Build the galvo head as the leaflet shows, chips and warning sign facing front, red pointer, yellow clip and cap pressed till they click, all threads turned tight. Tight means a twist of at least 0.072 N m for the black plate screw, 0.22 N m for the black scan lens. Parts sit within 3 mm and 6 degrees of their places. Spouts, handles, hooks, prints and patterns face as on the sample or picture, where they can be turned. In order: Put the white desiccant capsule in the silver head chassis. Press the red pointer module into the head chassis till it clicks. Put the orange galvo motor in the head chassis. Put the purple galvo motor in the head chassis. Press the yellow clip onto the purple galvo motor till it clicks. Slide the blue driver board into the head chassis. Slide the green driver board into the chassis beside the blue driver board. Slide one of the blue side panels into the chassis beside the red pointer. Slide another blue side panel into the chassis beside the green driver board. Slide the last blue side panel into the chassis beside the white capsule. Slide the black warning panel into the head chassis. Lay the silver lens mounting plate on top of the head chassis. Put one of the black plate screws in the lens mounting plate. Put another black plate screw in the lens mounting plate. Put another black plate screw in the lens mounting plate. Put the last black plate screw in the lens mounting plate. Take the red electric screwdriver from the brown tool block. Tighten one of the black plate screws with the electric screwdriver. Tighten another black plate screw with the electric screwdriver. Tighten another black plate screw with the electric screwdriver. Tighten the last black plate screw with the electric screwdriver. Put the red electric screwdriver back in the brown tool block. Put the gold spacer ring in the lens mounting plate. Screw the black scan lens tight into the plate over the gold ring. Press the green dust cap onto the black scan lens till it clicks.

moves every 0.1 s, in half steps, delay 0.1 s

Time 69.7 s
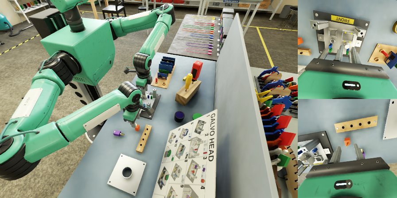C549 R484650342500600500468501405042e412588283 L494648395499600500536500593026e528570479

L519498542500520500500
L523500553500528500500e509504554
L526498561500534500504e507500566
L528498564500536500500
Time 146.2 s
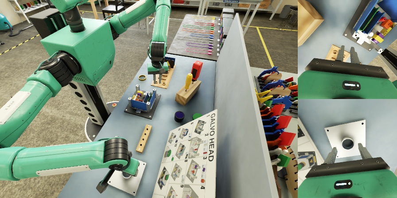C549 R477658288500600500406500534070e385593281 L515641414499600500401499486020e522551499

L527498586500466500500e493494579
L527500586500464500500
L526500584500464500500
L524498585500464500500
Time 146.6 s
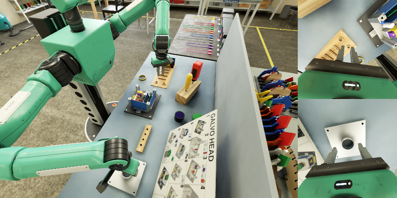C549 R477658288500600500406500534070e385593281 L520641429499600499407499463020e520550517

L525498587500464500500e479500578
L525498587500466500500e482518581
L527498586502466499500e484536586
L527500586503464501500e485550588
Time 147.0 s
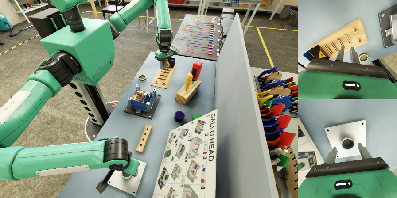C549 R477658288500600500406500534070e385593281 L527641450499600499422499437020e515554536

L526500584500464500500e479550584
L525500587500464500500e472542580
L525500587500464500500e468550577
L526498584500464500500e465550574
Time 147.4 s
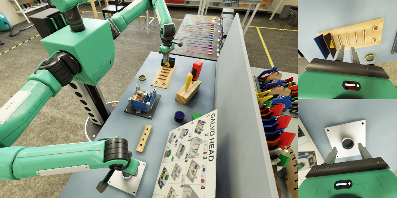C549 R477658288500600500406500534070e385593281 L533641467499600499440499420020e509564556

L526500584502466499500e463536562
L524504578502468499500e465536555
L520512567500472500500e470544547
L515516552500478500500e478538533
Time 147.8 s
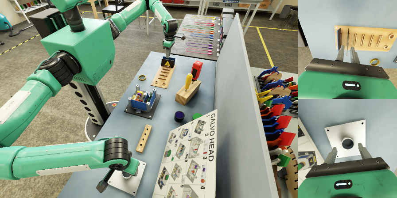C549 R477658288500600500406500534070e385593281 L538642483500600499461499408020e501574569

L509514531500486500500
L504510516
L500504506502498499500
hold
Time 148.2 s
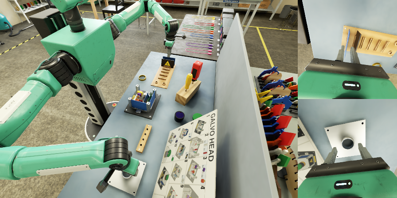C549 R477658288500600500406500534070e385593281 L540645488500600499467499405020e499577572

hold
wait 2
L498504501
L498512501
L498522501
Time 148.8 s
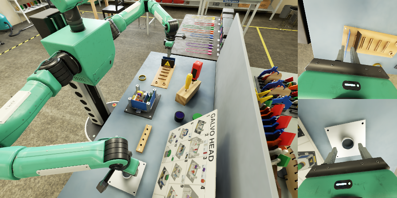C549 R477658288500600500406500534070e385593281 L540645488500600499467499405020e499577572

L498528501
L498524501502502499500
L500514500
L498506501
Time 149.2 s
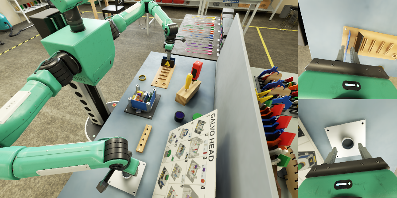C549 R477658288500600500406500534070e385593281 L540651488500600500467500406020e500578571

hold
hold
L498498501500500500480
hold
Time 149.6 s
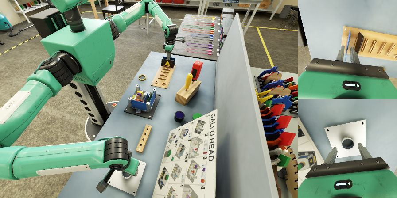C549 R477658288500600500406500534070e385593281 L540651488500600500467500406019e500578571

hold
hold
L501496502
L501488502
L499476503
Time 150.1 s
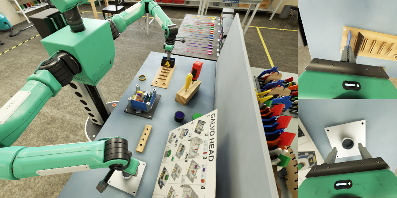C549 R477658288500600500406500534070e385593281 L540651488500600500467500406002e500578571

L499458503
L498440501
L495432498e495474498
L492434490
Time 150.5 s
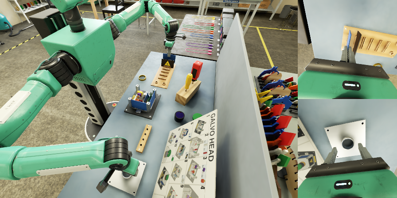C549 R477658288500600500406500534070e385593281 L540641488500600500467500406002e498575571

L486448473
L477464455
L465480434
L456488420498498501500e537462444
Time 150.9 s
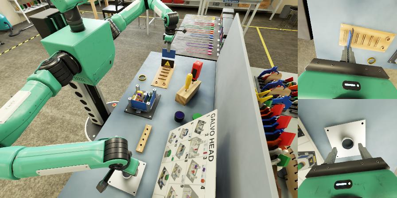C549 R477658288500600500406500534070e385593281 L536631480500600501467501406002e503569565

L452490413e540458434
L450490410e541460426
L450492408e541464419
L451492407e539466414
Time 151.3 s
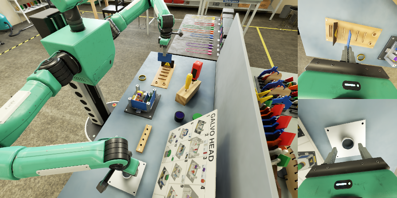C549 R477658288500600500406500534070e385593281 L526629461500600500467500406002e511560550

L452490409e535466409
L450490410e530466406
L453490411e527472403
L452492409e522474403
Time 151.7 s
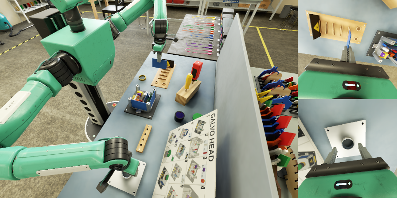C549 R477658288500600500406500534070e385593281 L515628440499600500467500406002e518552529

L452492409e516478398
L453490411e510480399
L451490411e506482400
L454492413e501486402
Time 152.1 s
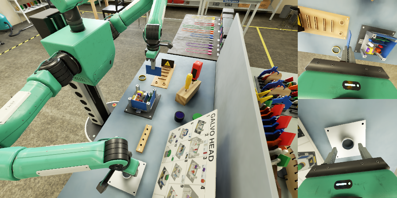C549 R477658288500600500406500534070e385592281 L505626419499600500467500406002e520547506

L457500422e499494409
L465508438e499502426
L477512459e499504449
L487510477498500501500e499506468
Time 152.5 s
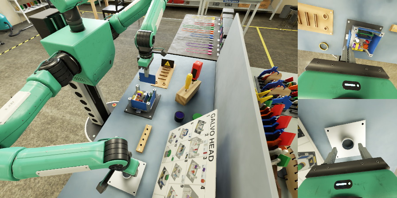C549 R477658288500600500406500534070e385593281 L496627403499600500467500406002e519546490

L493506492
hold
L499498503
hold
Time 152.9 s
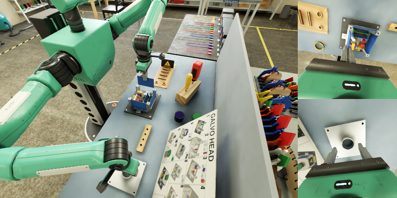C549 R477658288500600500406500534070e385593281 L495628401499600500467499406002e519547488

hold
hold
L499502504
L499506504
L499508504
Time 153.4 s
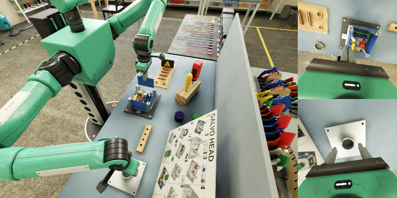C549 R477658288500600500406500534070e385593281 L495630401499600500467499406002e519547488

L499506503
L499506503
L499508503
L499510503
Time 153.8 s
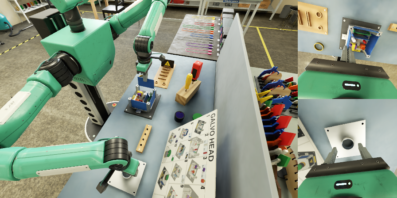C549 R477658288500600500406500534070e385593281 L495631401499600500467499406002e520548488

L499508503
L499504503
hold
hold
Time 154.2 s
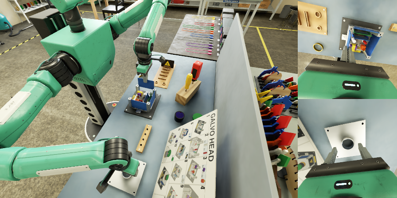C549 R477658288500600500406500534070e385593281 L495633401499600500467499406002e520549487

hold
L499506503
L499514503
L499526503
L499534503
L499538503
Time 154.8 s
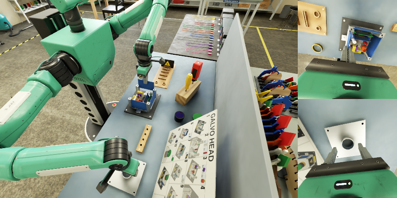C549 R477658288500600500406500534070e385593281 L495637401499600500467499406002e521551486

L499538503
L499536503
L499534503
L499524503
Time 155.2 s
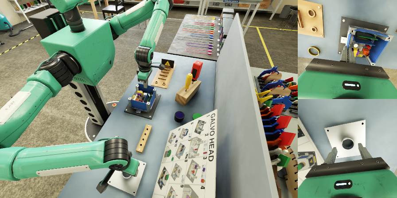C549 R477658288500600500406500534070e385593281 L495646401499600500467499406002e523555484

L499512503
L499504503
hold
hold
L499504503500500500510
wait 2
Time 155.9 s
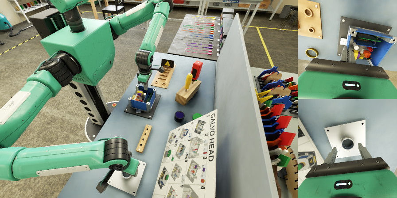C549 R477658288500600500406500534070e385593281 L495648401499600500467499406002e523556483

hold
hold
hold
hold
hold
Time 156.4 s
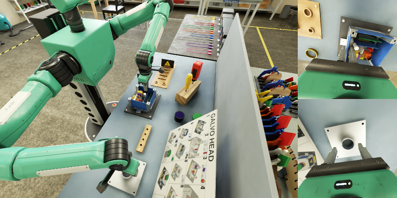C549 R477658288500600500406500534070e385593281 L495649401499600500467499406012e523556483

L497490503
L499482503
L499472503
L499462503
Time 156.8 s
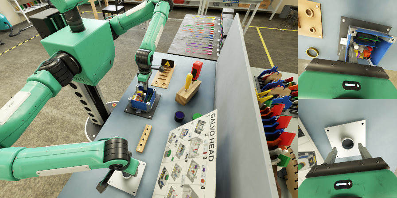C549 R477658288500600500406500534070e385593281 L495644401499600500467499406012e523555484

L500466506
L503480509
L510492522e500494519
L519498542
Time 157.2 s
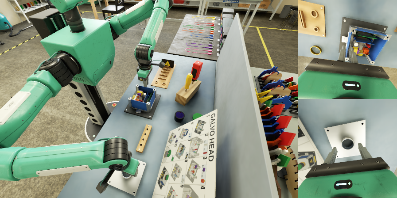C549 R477658288500600501406500534070e385593281 L497641404499600500467499406012e522552488

L529498564
L540498581
L546498592
L547498596
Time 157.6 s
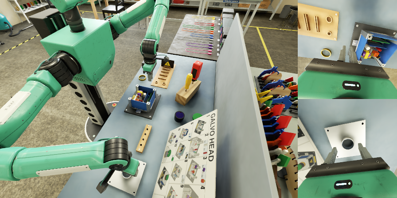C549 R477658288500600500406500534070e385593281 L505641419499600499467499406012e523553506

L547500596502500499508e490512601
L547500596e483512600
L547498596e479518601
L548498597e475522601
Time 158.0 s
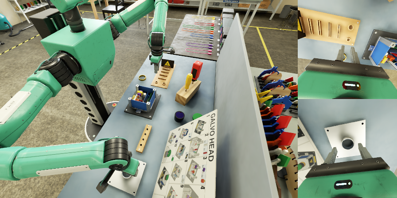C549 R477658288500600501406500534070e385593281 L517641442499600500467499406020e519557530

L547498596e471524596
L547498596e467528591
L549498595e463530586
L548500597e459532581
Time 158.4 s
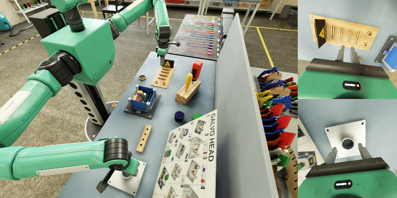C549 R477658288500600500406500534070e385593281 L528641463499600500467499406020e512563551

L543504589e462534571
L539512577e468530554
L529516556501500497500e481528535
L517514534e490524520
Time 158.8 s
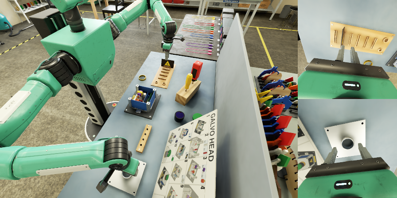C549 R477658288500600500406500534070e385593281 L536643477500600500467500406020e504570564

L509510518e497516510
L503504508
hold
hold
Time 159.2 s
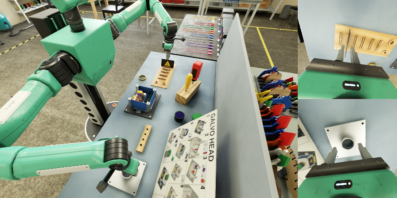C549 R477658288500600500406500534070e385593281 L537644479500600500467500406020e503572565

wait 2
L498504501
L498512501
L498522501
L498528501
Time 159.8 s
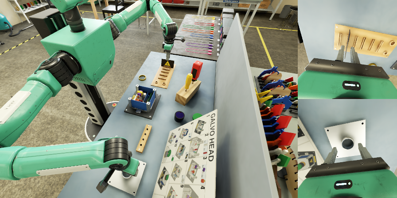C549 R477658288500600500406500534070e385593281 L537648479500600500467500406020e504573565

L496526501
L496518501
L498506501
hold
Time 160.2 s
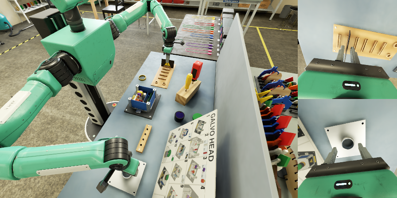C549 R477658288500600500406500534070e385593281 L537651479500600500467500406020e505574565

L498498501500502500480
hold
hold
hold
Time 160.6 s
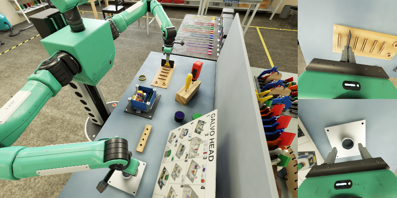C549 R477658288500600500406500534070e385593281 L537651479500600500466500406002e505574565

L499498503
L499488503
L499476503
L498456501
L497440499
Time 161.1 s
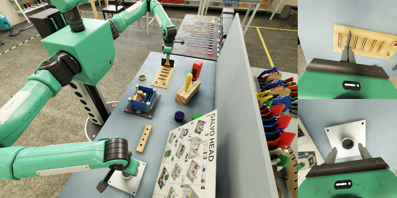C549 R477658288500600500406500534070e385593281 L537648479500600500466500406002e504573565

L490440489500506500500e498476494
L484452478500512500500e505472483
L471470462500520500500e515472471
L461482446500528500500
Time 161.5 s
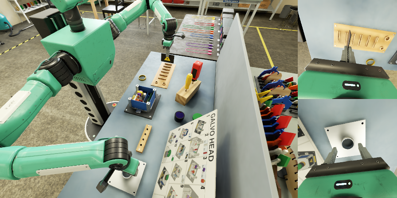C549 R477658288500600500406500534070e385593281 L534637476500600500461500408002e505568562

L453488436500534500500
L450490431501536502500
L449488429498536501500
L451488430498536501500e530472436
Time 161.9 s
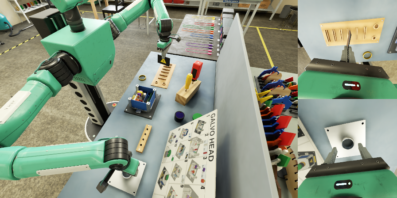C549 R477658288500600500406500534070e385593281 L523634459500600500436500423002e512563551

L450488431498536501500e528470430
L449488429500536500500
L450488431500538500500
L450488431498538501500
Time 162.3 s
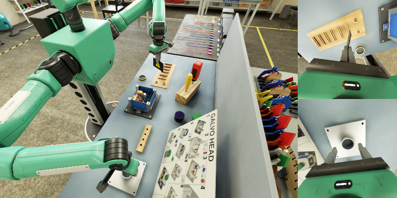C549 R477658288500600500406500534070e385593281 L512632443500600501417500445002e518557535

L450488431498536501500
L450490431500536500500e517480417
L450490431500536500500e514482414
L450488431498536501500e510490416
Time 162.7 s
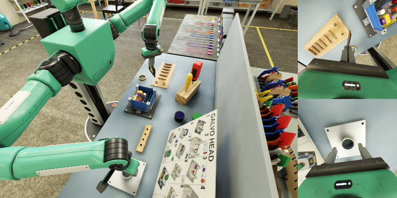C549 R477658288500600500406500534070e385593281 L501630428500600501405500470002e521553516

L450488431498536501500e508494416
L452488432500536500500e505496415
L452488432500536500500e503498414
L450490431498538501500e499500415
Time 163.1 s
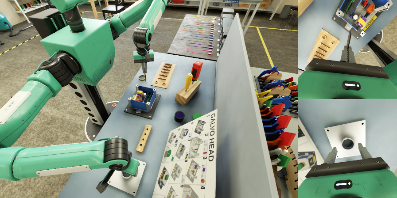C549 R477658288500600500406500534070e385593281 L491627414500600501400500494002e522551497

L450490431498538501500e495502415
L450490433500536500500e491504416
L455498440500532500500e492508424
L463508452498526501500e492512437
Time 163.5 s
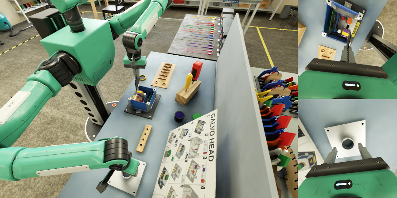C549 R477658288500600500406500534070e385593281 L480626399499600501402499522002e520551479

L476512470498518501500
L486510484498510501500
L494504494
hold
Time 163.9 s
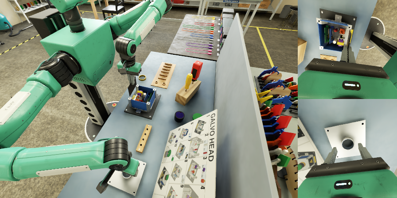C549 R477658288500600500406500534070e385593281 L476628392499600500406499533002e520553473

hold
hold
hold
L499502504
L498504505
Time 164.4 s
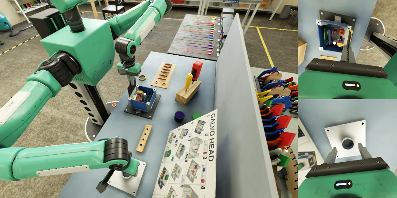C549 R477658288500600500406500534070e385593281 L476629392499600500406499533002e520553473

L498504505
L499504504
L499506503
L499508503
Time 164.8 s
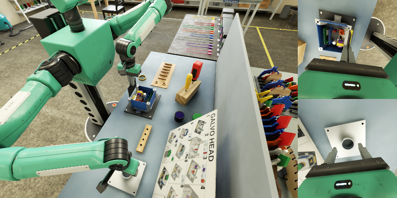C549 R477658288500600500406500534070e385593281 L476630392499600500406499533002e520554473

L499510503
L499510503
hold
hold
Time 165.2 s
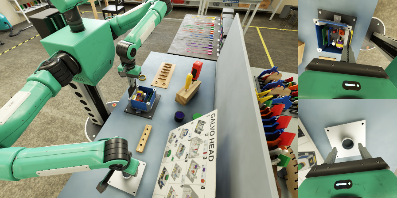C549 R477658288500600500406500534070e385593281 L476632392499600500406499533002e520555472

L499498503
hold
L499500503
L499506503
L499512503
L499524503
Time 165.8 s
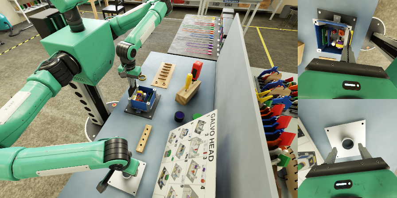C549 R477658288500600500406500534070e385593281 L476635392499600500406499533002e521556472

L499534503
L499538503
L499538503
L499536503
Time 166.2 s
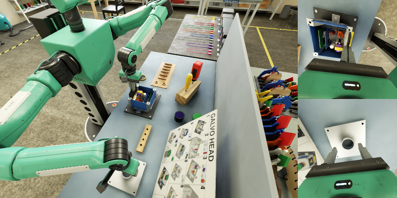C549 R477658288500600500406500534070e385593281 L476643392499600500405499533002e522560470

L499534503
L499524503
L499514503
hold
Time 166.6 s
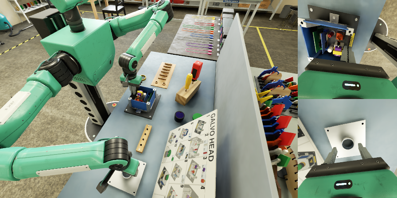C549 R477658288500600500406500534070e385593281 L476648392499600500406499533002e522563468

hold
hold
R498502501 L499502503500500500510
R496508499
R495518498
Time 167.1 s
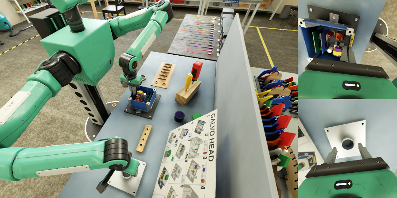C549 R476660288500600500406500534070e385593281 L476648392499600500406499533012e522563468

R495522498 L499498503
R496520501 L499488504
R497512503 L499476504
L499456503
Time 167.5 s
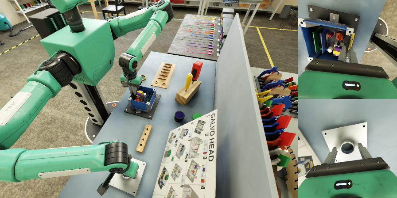C549 R476664287500600500406500534070e385594281 L476646392499600500405499533012e522562469

R499498503500498500460 L501436502e490466512
R499498503500498500460 L512424504500496500500
R499498503500500500460 L526418508500488500500
R499498503500502500460 L545418513501482502500
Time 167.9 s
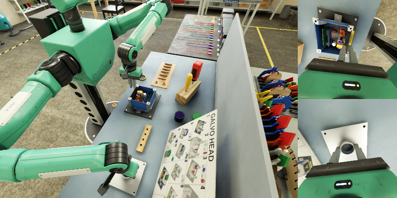C549 R476664287500600501406500533047e385594281 L479631393499600500404499529012e521554475

R499498503500500500490 L562420518500476500500
R499498503500500500490 L577432519500470500500
R499496503500500500490 L587444522502466499500
R499488503 L592462524502466499500
